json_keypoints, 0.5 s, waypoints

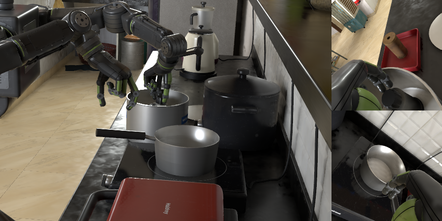R 398 -325 218, 0 0 -100, 98 -18 0, 56, tips 15 11 124, 24 83 126, 7 82 126, -10 40 66, -22 39 60. L 511 62 125, 0 0 -100, 46 -89 0, 37, tips 15 -20 124, 24 -73 125, 6 -73 125, -10 -41 66, -21 -39 59. Base. Camera 514 -1697 635, 1 95 -30, 100 0 4
{"right": {"points": [397.4, -325.4, 338.3, 360.5, -318.3, 218.2, 435.4, -332.2, 218.5], "thumb": [15.2, 11.2, 124.4], "index": [23.8, 82.7, 125.8], "middle": [6.8, 82.2, 125.8], "ring": [-9.8, 39.9, 65.9], "little": [-21.5, 39.1, 59.7]}, "left": {"points": [511.2, 62.1, 245.1, 524.5, 36.8, 125.0, 498.3, 87.9, 125.1], "thumb": [15.0, -20.5, 124.2], "index": [24.1, -72.9, 125.4], "middle": [5.9, -72.9, 125.2], "ring": [-10.2, -40.5, 66.1], "little": [-21.5, -38.7, 59.4]}, "base": [0.0, 0.0, 0.000]}

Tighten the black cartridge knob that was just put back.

{"right": {"points": [397.7, -325.1, 338.2, 360.6, -317.9, 218.1, 435.8, -331.9, 218.3], "thumb": [15.0, 10.5, 124.4], "index": [23.8, 82.7, 125.7], "middle": [6.8, 82.0, 125.8], "ring": [-9.9, 39.9, 65.5], "little": [-20.8, 38.9, 59.3]}, "left": {"points": [513.4, 62.6, 245.0, 516.9, 48.0, 125.0, 511.1, 76.6, 124.9], "thumb": [16.0, -41.1, 120.0], "index": [22.3, -60.0, 123.0], "middle": [5.9, -60.8, 122.0], "ring": [-10.2, -40.5, 63.1], "little": [-20.5, -38.7, 56.4]}, "base": [-0.2, 0.1, 0.000]}
